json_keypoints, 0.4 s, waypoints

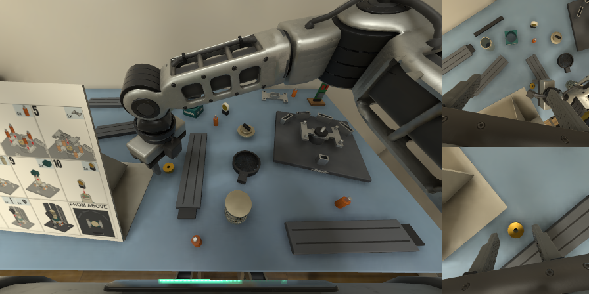R 336 144 47, 10 18 -98, 86 -51 0, 54. L 464 197 361, 18 -18 -97, -71 -70 0, 110. Base. Head 0 50. Camera 117 0 365, 64 0 -77, 0 -100 0
{"right": {"points": [323.8, 122.2, 164.2, 304.3, 162.5, 46.9, 368.2, 125.0, 46.8]}, "left": {"points": [441.6, 218.7, 477.0, 417.6, 151.2, 360.9, 510.0, 242.7, 361.4]}, "base": [0.0, 0.0, 0.000], "head": [0.001, 0.872]}

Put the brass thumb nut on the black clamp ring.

{"right": {"points": [325.5, 124.8, 135.3, 306.1, 164.3, 17.7, 370.0, 126.9, 17.9]}, "left": {"points": [442.0, 218.3, 476.8, 418.0, 150.8, 360.6, 510.4, 242.3, 361.2]}, "base": [-0.6, -0.1, 0.000]}
